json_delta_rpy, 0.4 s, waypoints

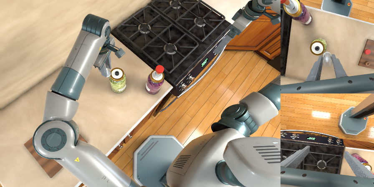R 335 -502 328, 0 0 -100, 0 100 0, 128. L 639 -8 261, 0 0 -100, -40 92 0, 34. Base. Camera 306 179 913, 20 -31 -93, -71 -70 8

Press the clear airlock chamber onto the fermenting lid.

{"right": {"position": {"x": -0.1, "y": 0.1, "z": 0.1}, "rotation": {"roll": 0.0, "pitch": -0.1, "yaw": 0.0}}, "left": {"position": {"x": -8.0, "y": -52.9, "z": -1.9}, "rotation": {"roll": -0.3, "pitch": -0.2, "yaw": 0.0}, "grip": 0.19}, "base": {"forward": 0.0, "left": -0.1, "turn_left": 0.0}}
